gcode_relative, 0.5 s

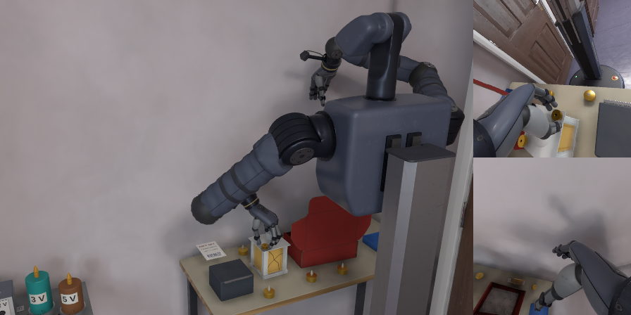R 551 -123 1378, 0 0 -100, 98 -20 0, 96, tips 15 -12 123, 21 106 124, 4 106 125, -13 107 122, -28 104 102. L 400 142 924, 1 0 -100, 68 74 0, 27, tips 15 -25 125, 24 -68 125, 7 -68 125, -10 -41 64, -22 -40 58. Camera -878 737 1721, 88 -34 -33, -36 -93 0

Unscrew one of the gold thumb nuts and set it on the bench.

T1 G91 G1 X0.1 Y-0.1 Z0.0
T2 G91 G1 X1.1 Y-0.1 Z-7.3 A-0.1 B0.2 C-33.0 S26.9
T2 M100 (ring) 0.0 0.0 1.4
